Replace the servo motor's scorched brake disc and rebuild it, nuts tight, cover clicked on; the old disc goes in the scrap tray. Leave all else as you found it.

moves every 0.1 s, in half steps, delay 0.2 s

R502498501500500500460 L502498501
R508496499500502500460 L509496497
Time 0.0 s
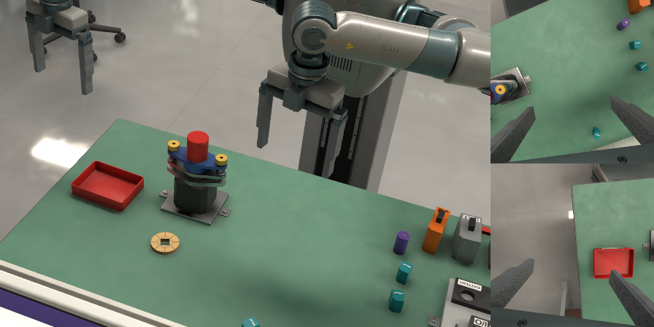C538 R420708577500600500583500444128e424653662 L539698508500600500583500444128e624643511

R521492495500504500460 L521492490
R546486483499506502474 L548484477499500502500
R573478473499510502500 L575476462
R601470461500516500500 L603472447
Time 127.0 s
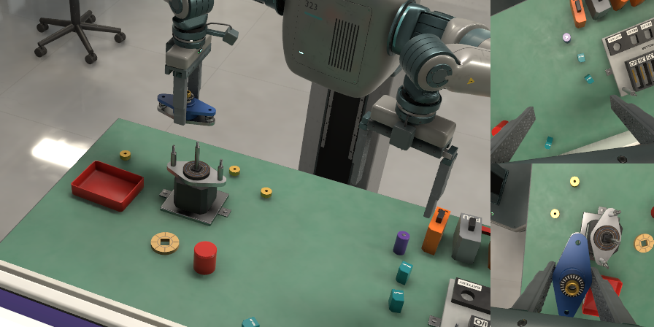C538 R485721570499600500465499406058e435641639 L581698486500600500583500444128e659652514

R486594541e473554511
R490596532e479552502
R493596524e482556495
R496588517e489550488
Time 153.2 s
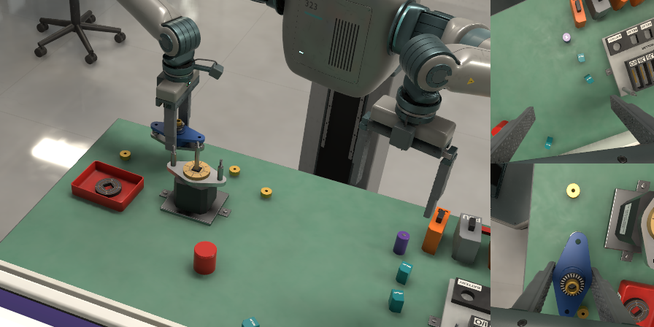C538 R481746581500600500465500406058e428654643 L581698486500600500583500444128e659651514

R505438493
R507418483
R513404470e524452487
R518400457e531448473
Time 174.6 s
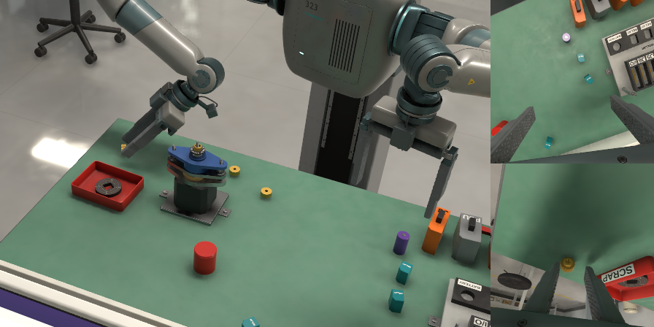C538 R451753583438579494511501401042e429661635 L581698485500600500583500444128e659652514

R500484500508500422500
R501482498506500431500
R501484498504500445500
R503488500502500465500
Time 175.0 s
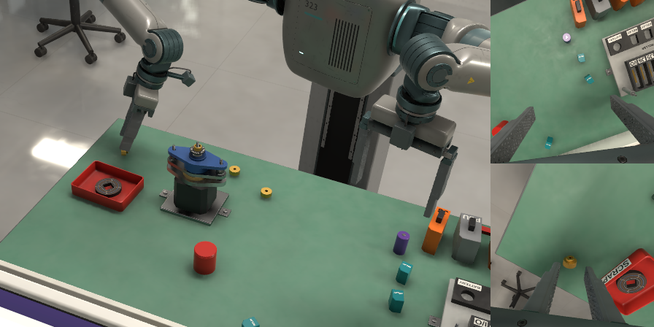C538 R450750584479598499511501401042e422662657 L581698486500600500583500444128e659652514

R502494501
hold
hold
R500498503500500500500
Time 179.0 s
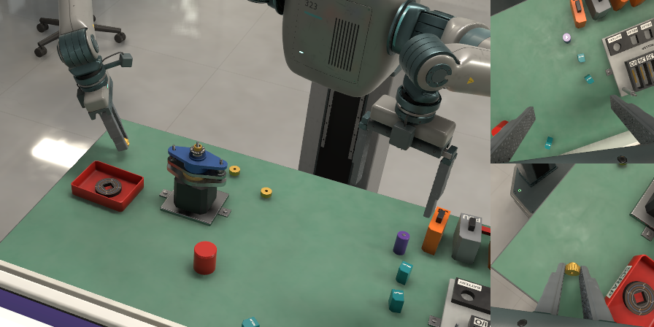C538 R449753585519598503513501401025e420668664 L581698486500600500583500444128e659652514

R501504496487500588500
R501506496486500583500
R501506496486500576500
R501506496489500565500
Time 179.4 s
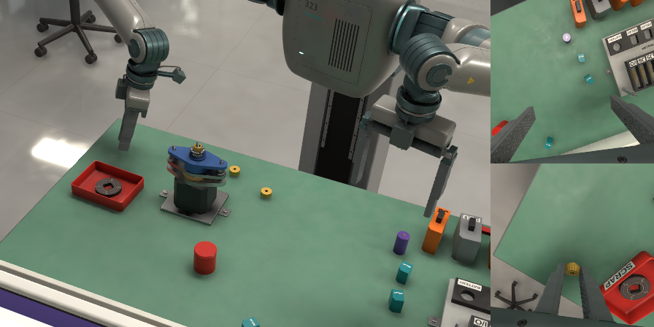C538 R449754584465594497513501401025e425661647 L581698486500600500583500444128e659652514

R502506497491500552500
R501510498494500533500
R500516503
R499518504
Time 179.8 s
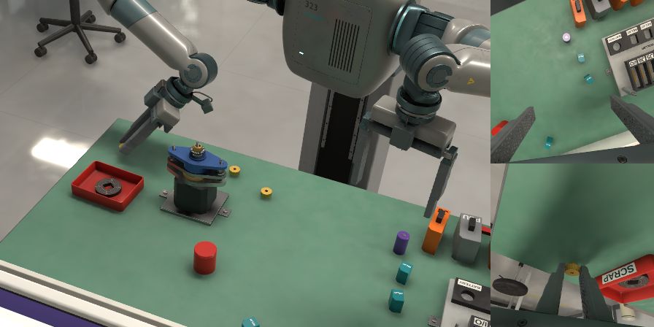C538 R450755583433573491513500401025e433664627 L581698485500600500583500444128e659652514

R499518504
hold
R499504502500500500517
hold
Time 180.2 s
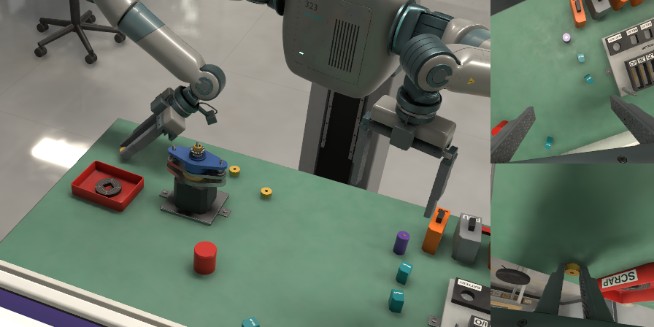C538 R450758583430571491513500401025e434667625 L581698486500600500583500444128e659652514

hold
hold
hold
hold
R500492503e505490496
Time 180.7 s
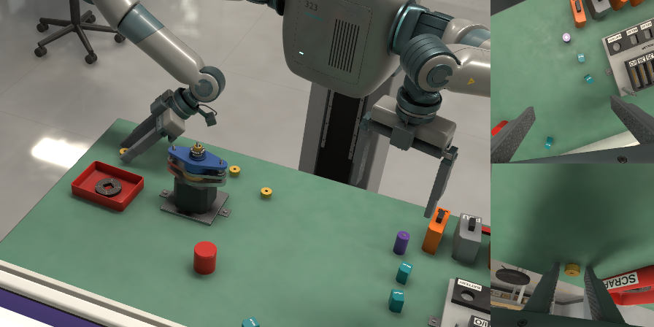C538 R450759583430571491513500401042e434667625 L581698486500600500583500444128e659652514

R500484503501500498500
R500476503501500484500
R500474503504502466500
R499478504508502447500
R500482503509500431500
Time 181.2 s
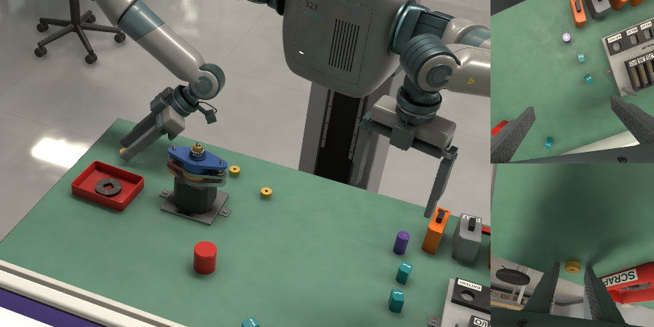C538 R450756583433574492513500401042e432662630 L581698485500600500583500444128e659652514

R502486501509500424500
R504484501508500422500
R506482499506500431500
R506482499506500443500
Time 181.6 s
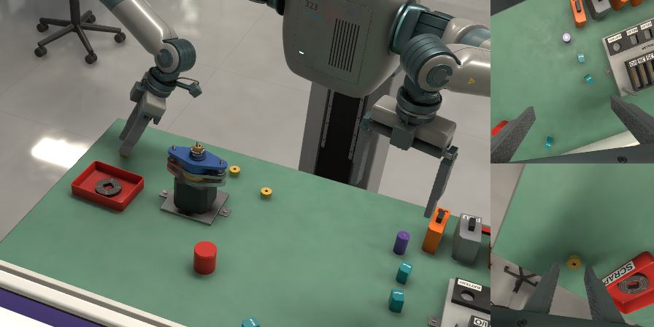C538 R450753584468595497512501401042e424661653 L581698486500600500583500444128e659652514

R504488501504498463500
R502494501
hold
hold
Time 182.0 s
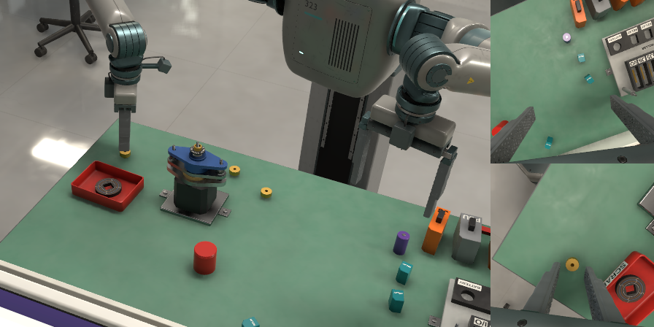C538 R450751583499600500513500401042e421664661 L581698486500600500583500444128e659652514

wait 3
R500500503
hold
R502500504
hold
hold
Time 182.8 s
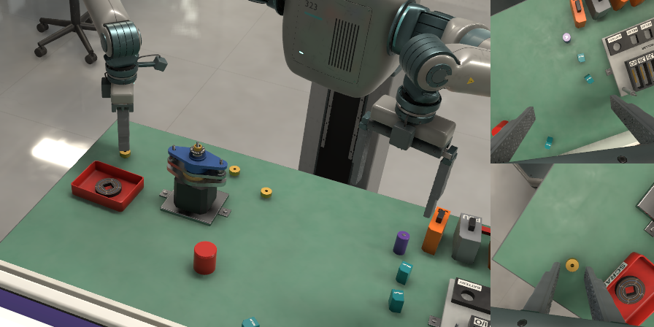C538 R450751583500600500513500401042e421664661 L581698486500600500583500444128e659652514

hold
R500508500
R500518500
R502534501
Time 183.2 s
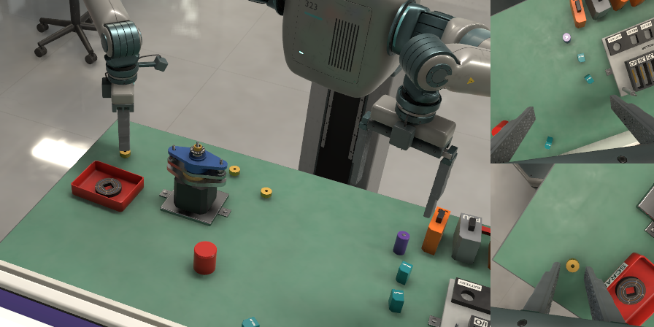C538 R450751583500600500513500401042e421664661 L581698486500600500583500444128e659651514

R502542501e499516487
R500538503
R500528503
R500514503
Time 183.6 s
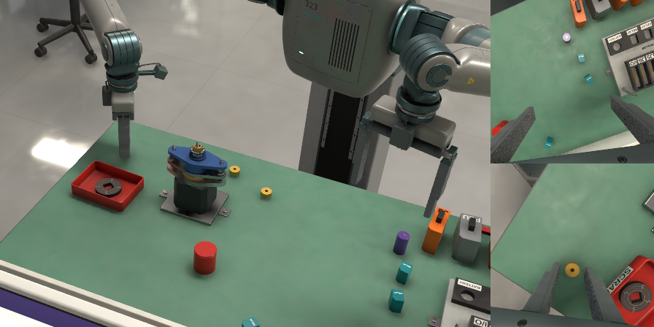C538 R450758583500600500513500401042e421667660 L581698486500600500583500444128e659651514

hold
hold
R502498501500500500475
hold
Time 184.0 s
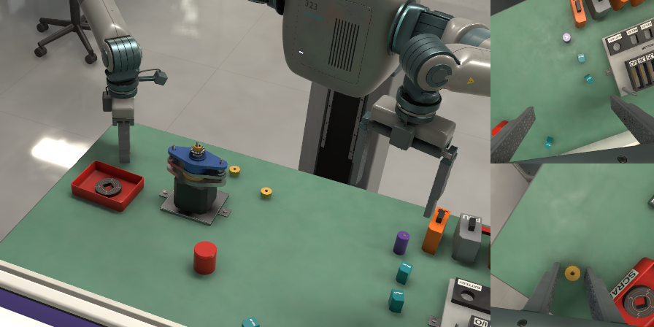C538 R450760583500600500513500401042e421668660 L581698486500600500583500444128e659651514

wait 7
R500496500
hold
hold
R500498503
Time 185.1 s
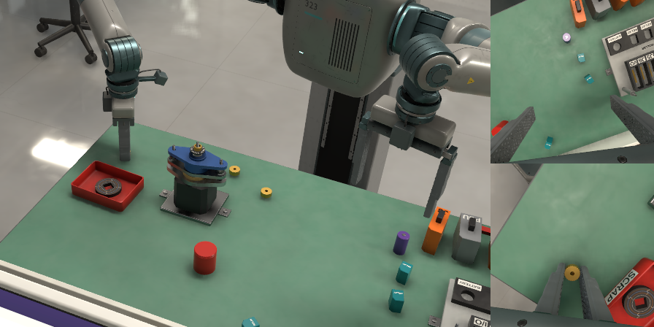C538 R451760583500600500513500401025e421668659 L581698486500600500583500444128e659651514

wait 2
R502490501
R502478501
R502458501
R502438501
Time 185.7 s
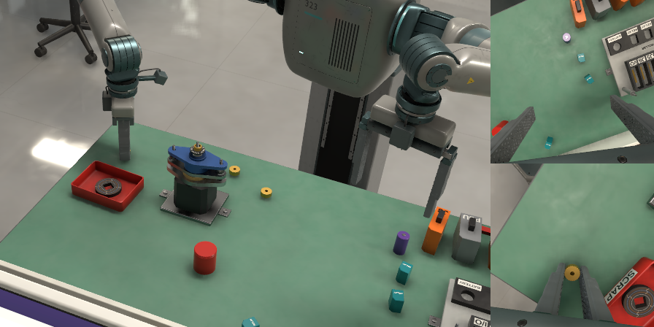C538 R451759583500600500513500401025e421667660 L581698486500600500583500444128e659651514

R505420496500496500500
R511408491500486500500e509456497
R523400477500468500500e516450477
R538396463500448500500e521448459
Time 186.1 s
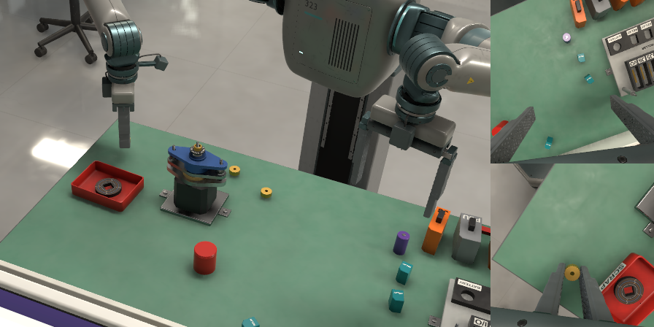C538 R451746582500600500516500401025e422662661 L581698486500600500583500444128e659651514

R550400449500422500500e525454439
R560410439500402500500e530460426
R567420432500386500500e533470414
R573430427500380500500e538476407
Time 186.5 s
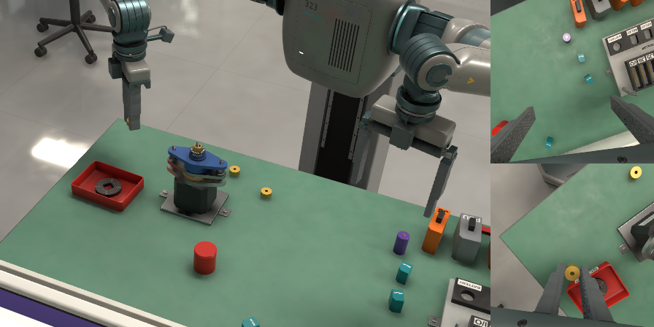C538 R459729574500600500554500416025e426653653 L581698486500600500583500444128e659651514

R577440425500376500500e541484402
R577452422500376500500e545490400
R572472428500386500500e544502406
R565490435500402500500e540508418
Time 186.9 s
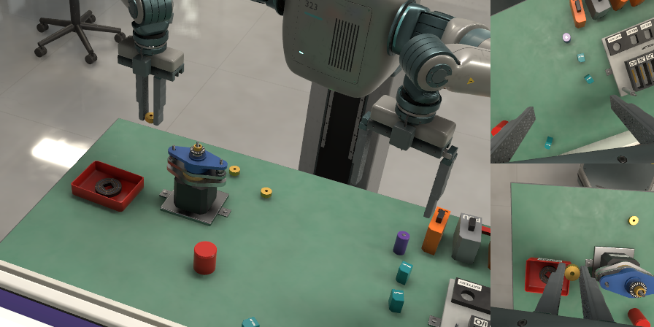C538 R471718560500600500597500475025e433649636 L581698486500600500583500444128e659651514

R548512453498426499500
R532526468498446499500
R516528484498470499500
R506524495
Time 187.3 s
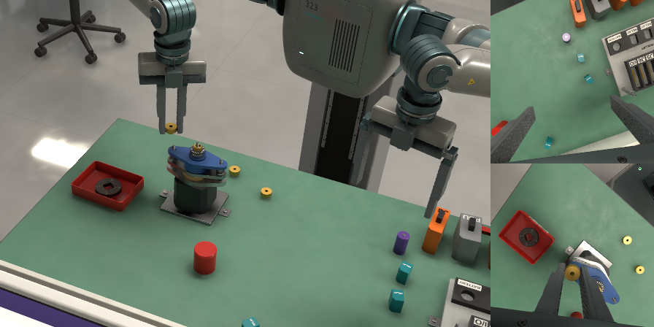C538 R481719550500600501597500525025e438651624 L581698485500600500583500444128e659652514

R500512500497496500500
hold
R499500504
hold
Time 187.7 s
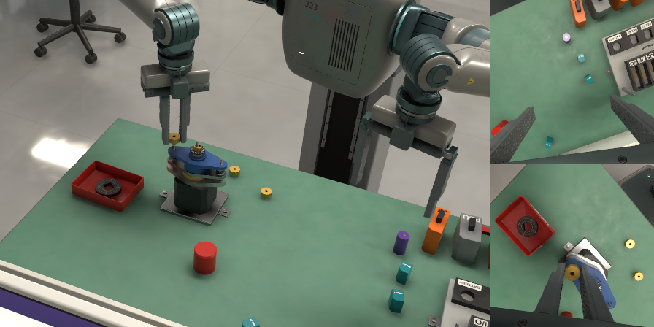C538 R482722549500600500595500531025e438654623 L581698486500600500583500444128e659652514

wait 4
R498498503
hold
hold
hold
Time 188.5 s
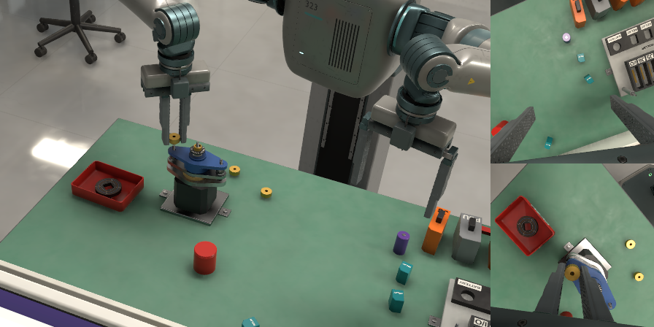C538 R481722550500600500595500531025e438654623 L581698486500600500583500444128e659652514

R500500503
R501504506
R501508506
R499510504
R500512503
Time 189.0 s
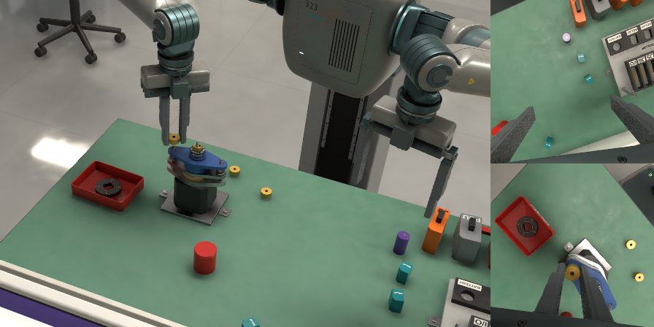C538 R481723550500600500595500531025e438654623 L581698486500600500583500444128e659652514

R500512503
R500510503
R500506503
R500502503
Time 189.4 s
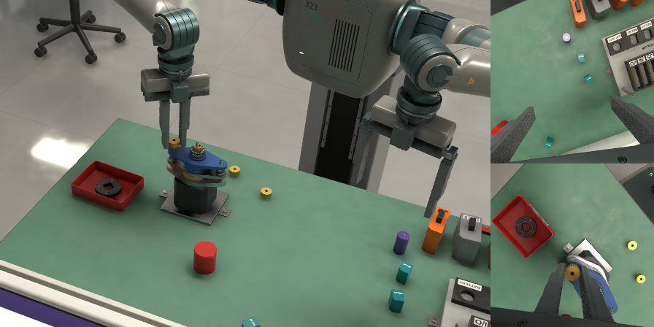C538 R481726550500600500595500531025e437655623 L581698485500600500583500444128e659652514

R500500503500500500500
hold
hold
R500498503500548500490
R500500503500594500500e507484497
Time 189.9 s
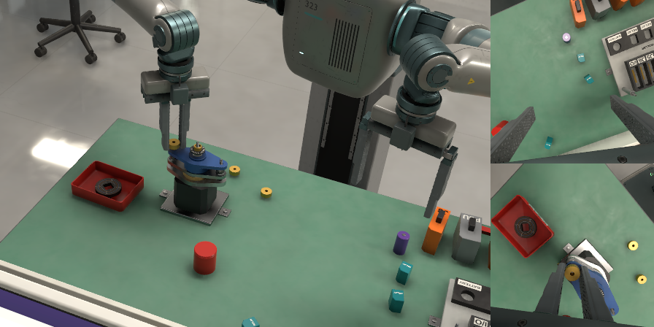C538 R481726550500600500595500531025e437656623 L581698486500600500583500444128e659652514

R500500503500630500500
R500500503500638500500e511474498
R500500503500640500500
R500500503500640500500e511474498
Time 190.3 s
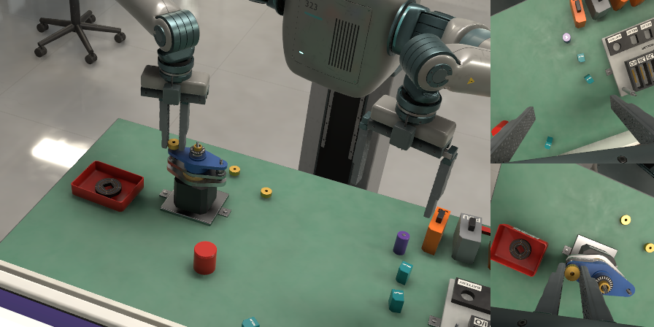C538 R481726550500600500594500467024e438652623 L581698486500600500583500444128e659651514

R500500503500642500500
R500500503500642500500e513470499
R500500503500642500500
R500500503500640500500
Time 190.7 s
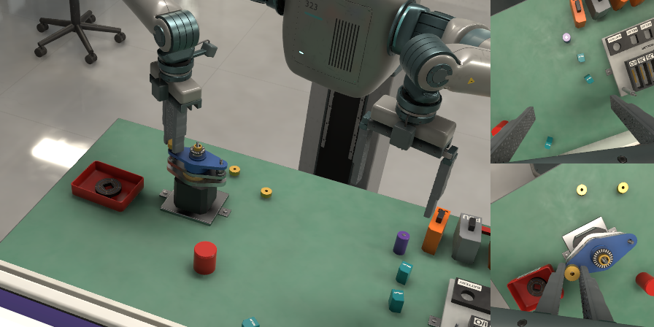C538 R481726550500600500537500407024e440647623 L581698486500600500583500444128e659651514

R500500503500642500500e516470499
R500500503500644500500
R500500503500646500500
R500500503500648500500e522464496
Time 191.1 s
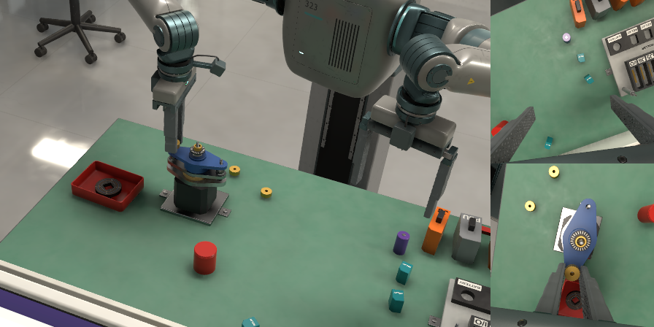C538 R481726550500600500453500412024e443641624 L581698486500600500583500444128e659652514

R500500503500648500500
R500500503499648502500
R500500503500648500500e531460495
R500500503500648500500
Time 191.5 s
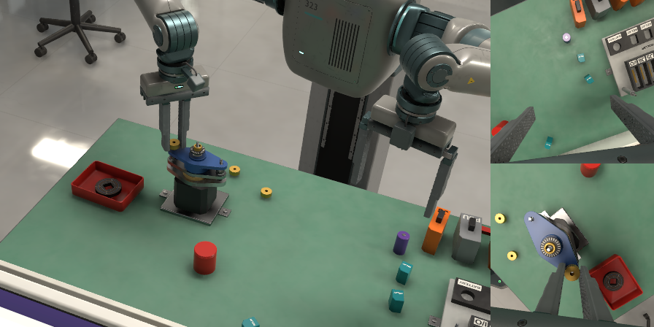C538 R481726550500600500402500481024e446634624 L581698486500600500583500444128e659651514

R500500503500648500500
R500500503500648500500e541456490
R500500503502648501500
R500500503502648501500
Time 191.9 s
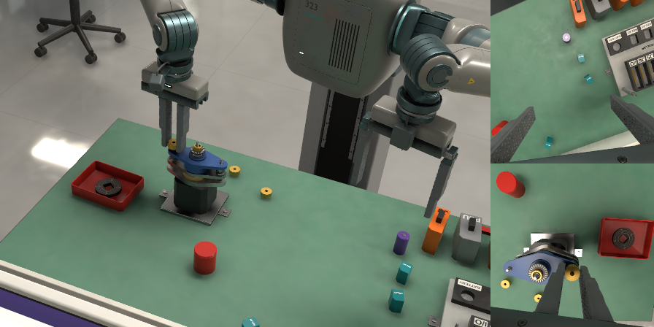C538 R481726550500600500424500565024e452626624 L581698486500600500583500444128e659652514

R500500503502648501500
R500500503499648502500
R500500503499620502500
R500500503500574500500
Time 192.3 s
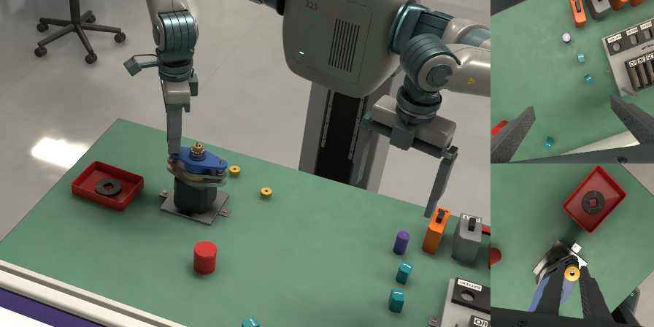C538 R481726550500600500504500600024e461618622 L581698486500600500583500444128e659652514

R502500504502504501510e483518496
R502500504501432498508e423574505
R500500503500382500500e402598507
R493498503498360499500
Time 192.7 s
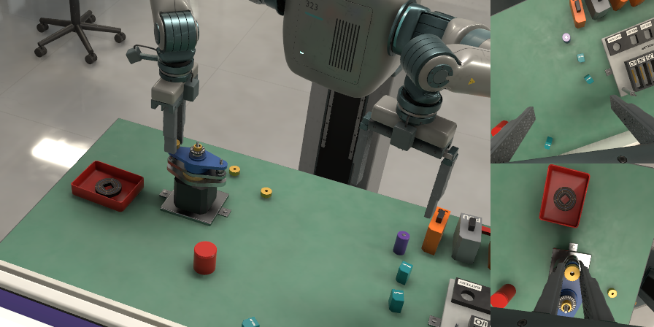C538 R482726550500600501520499598033e460619622 L582698485499600500583500444128e659651514

R494496501498354499500
R500498503500352500500
R502498501500352500500
R500498503500352500500e475544497
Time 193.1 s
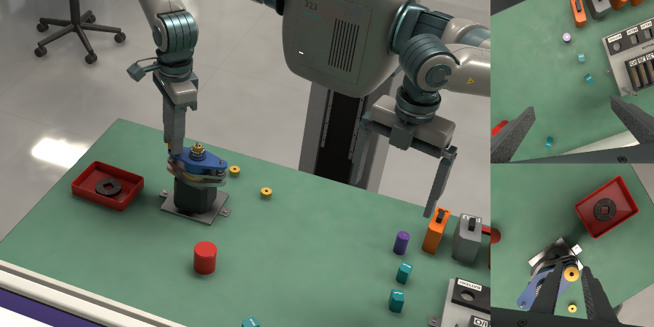C538 R481726550500600500438500579032e448632624 L581698486500600500583500444128e659651514

R499498502500352500500
R499500504500352500500
R499500504500354500500e481542496
R500500503501356498500
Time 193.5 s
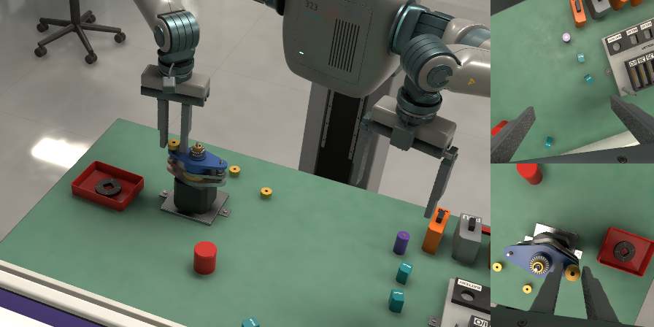C538 R481726550499600500400499501032e444639624 L581698485500600500583500444128e659652514

R499498502501358498500
R499498502501360498500e486534495
R498498503500360500500
R500498503500360500500
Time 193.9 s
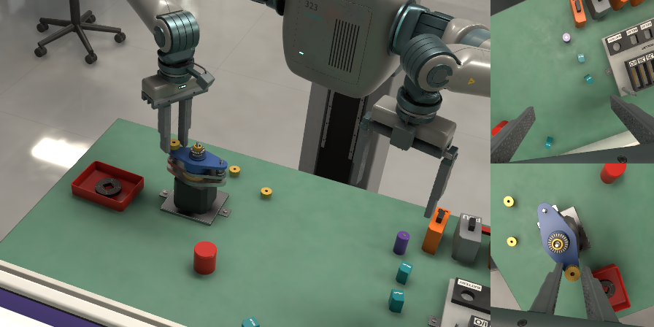C538 R481726550500600500435500424032e441646623 L581698485500600500583500444128e659652514

R500500503500358500500e492530494
R500500503500358500500
R500500503500360500500
R500498503500360500500
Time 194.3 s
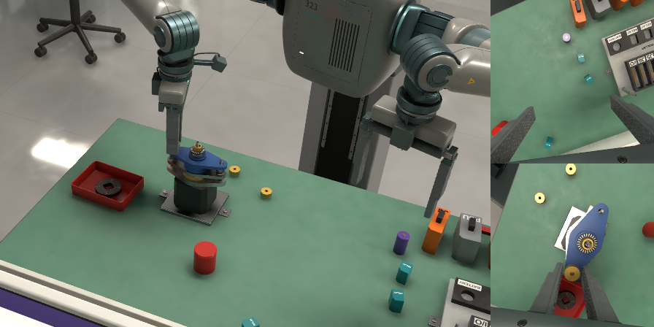C538 R481727550500600500515500401032e439651623 L581698486500600500583500444128e659652514

R499498504501360498500e495528494
R498498503500360500500
R499498502500360500500
R500500503500358500500e497522493
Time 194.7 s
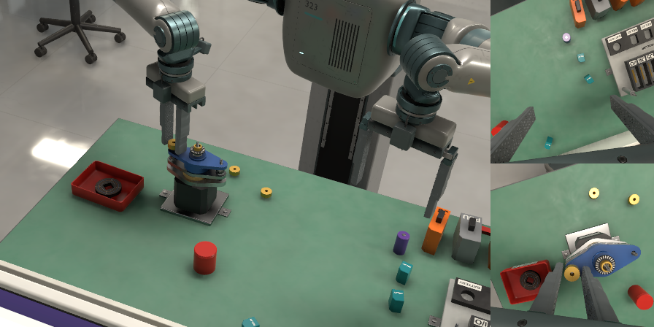C538 R481726550500600500584500446032e437656623 L581698486500600500583500444128e659652514

R500498503500362500500
R500498503500398500500
R500498503500446500468
R500500503500518500500
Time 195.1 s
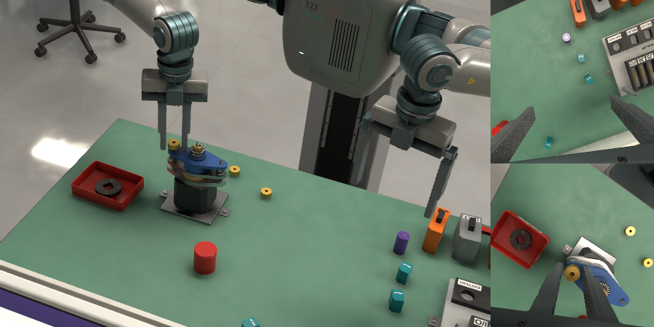C538 R481726550500600500597500523032e437659622 L581698486500600500583500444128e659652514

R500500503500580500500
R500500503500622500500e507482497
R500500503500638500500
R500500503500640500500
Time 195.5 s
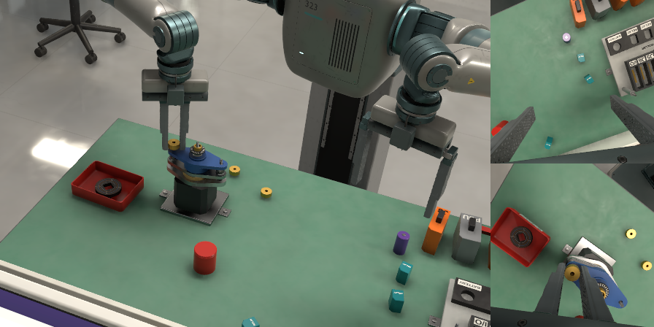C538 R481726550500600500600500492025e437658623 L581698486500600500583500444128e659651514

R500500503500640500500
R500500503500640500500e508478499
R500500503500642500500
R500500503500642500500
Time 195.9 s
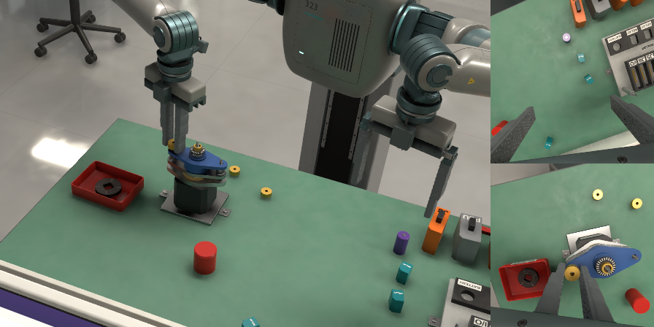C538 R481726550500600500559500420025e438654623 L581698486500600500583500444128e659652514

R500500503500642500500e511474498
R500500503500640500500
R500500503500640500500
R500500503500640500500e515470496
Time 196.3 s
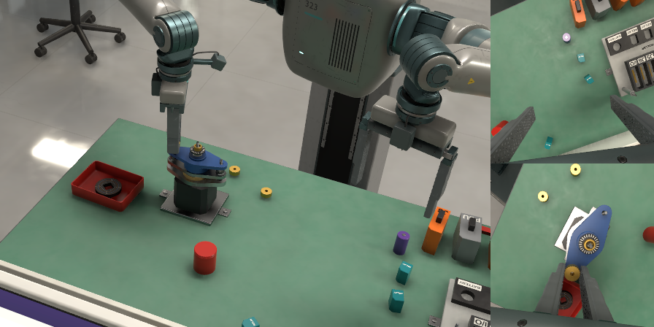C538 R481726550500600500478500402025e439649623 L581698486500600500583500444128e659651514

R500500503500640500500
R500500503500642500500
R500500503500644500500e519468497
R500500503500646500500
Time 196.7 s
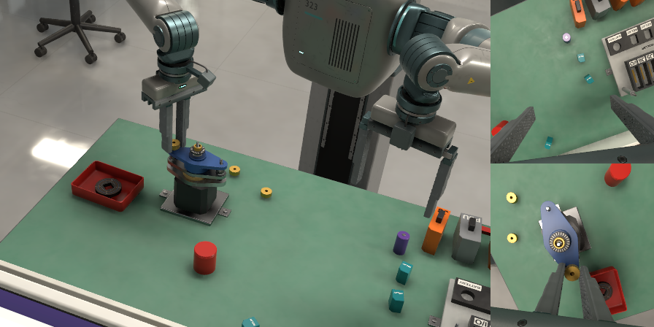C538 R481727550500600500412500452025e441644624 L581698486500600500583500444128e659651514

R500500503500648500500
R500500503500648500500e523464494
R500500503500648500500
R500500503500648500500
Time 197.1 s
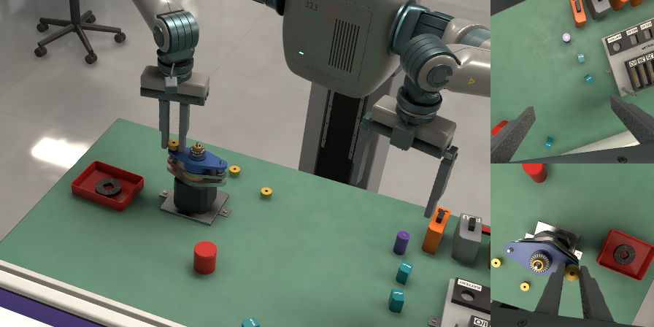C538 R481727550500600500408500539025e445637624 L581698486500600500583500444128e659652514

R500500503500648500500e533458494
R500500503500648500500
R500500503500648500500
R500500503500636500500
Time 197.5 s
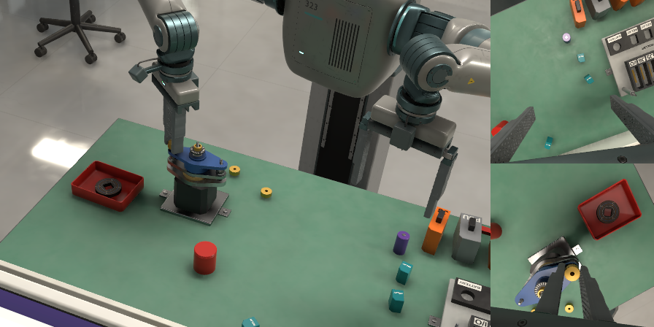C538 R481727550500600500473500596025e450629624 L581698486500600500583500444128e659652514

R500500503500594500500
hold
hold
hold
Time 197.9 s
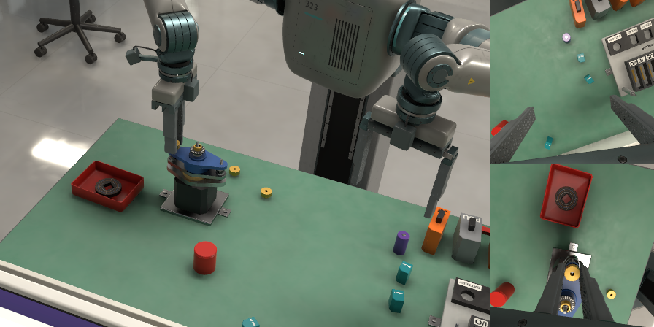C538 R481727550500600500535500594025e455624623 L581698486500600500583500444128e659652514

hold
R500498503500500500500
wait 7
R500500503500450500510e467542499
R500500503500400500508
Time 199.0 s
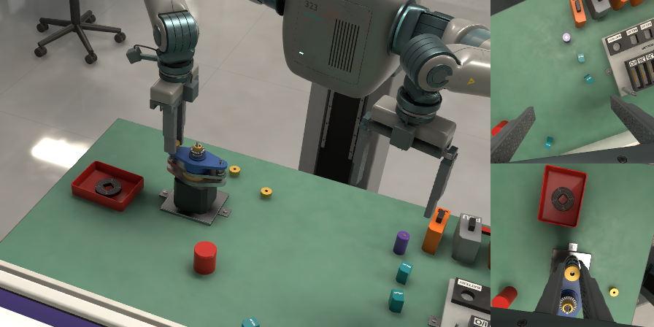C538 R481727550500600500536500593025e455623623 L581698486500600500583500444128e659652514

R499500504500362500500
R498500503500354500500
R499498502500352500500
R499498502500352500500
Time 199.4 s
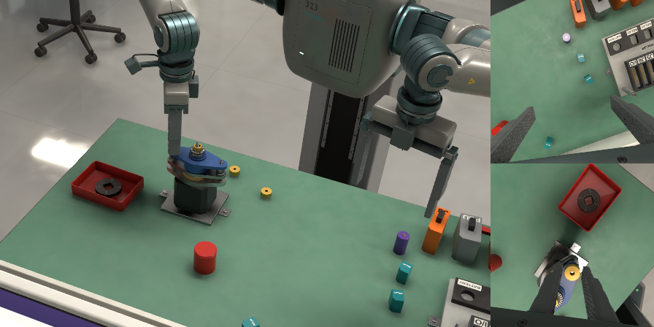C538 R482727550500600500468500595033e448633624 L581698486500600500583500444128e659652514

R499498502500352500500e478544497
R499500504501354498500
R500500503501354498500
R500498503501356498500e483538496
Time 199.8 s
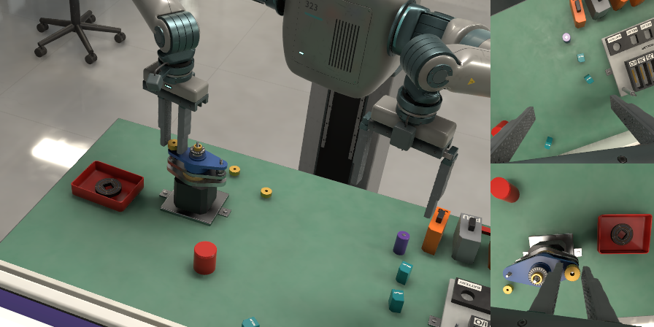C538 R481727550499600500406499534033e443640624 L581698486500600500583500444128e659652514

R499498502500358500500
R499498502498360499500
R499500504500360500500e488534496
R499500504501360498500
